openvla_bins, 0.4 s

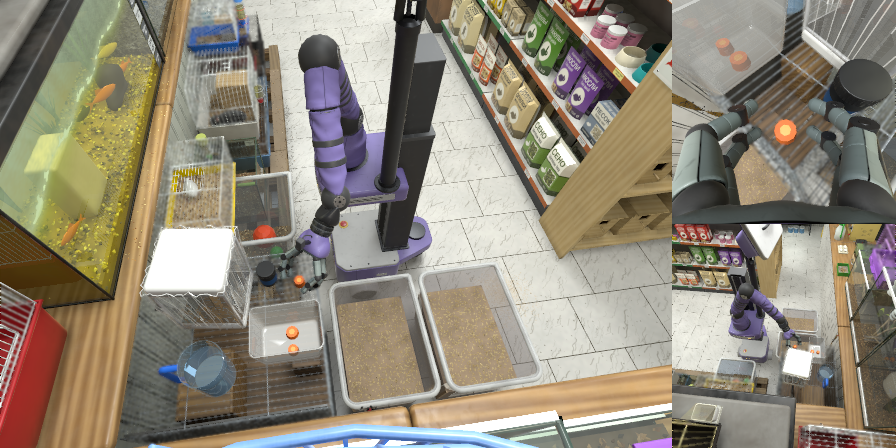R -105 154 1022, -41 88 22, -81 -47 35, 56, tips 18 -36 146, 18 35 147, -18 35 147, -18 -36 147. Camera 1828, -2 -56 -83

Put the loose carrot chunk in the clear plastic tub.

128 129 129 128 128 128 98 128 132 128 128 123 128 128 123 128 128 132 128
